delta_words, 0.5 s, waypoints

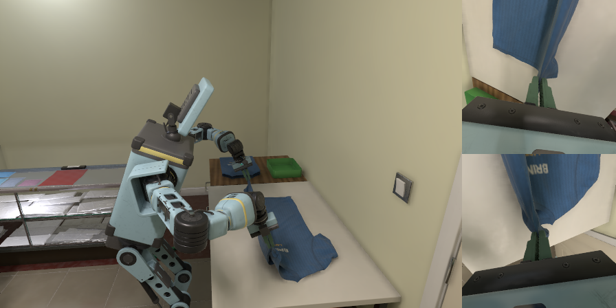R 143 723 951, 35 94 4, 93 -35 10, 3. L 89 723 1564, 35 94 3, -93 35 -10, 5. Base. Camera 875, 0 34 94, 100 1 0

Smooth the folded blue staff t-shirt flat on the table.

R left 54 down 51 near 5 tipaway 0 close 2 L left 54 down 51 near 5 tipaway 0 open 2 B500500500
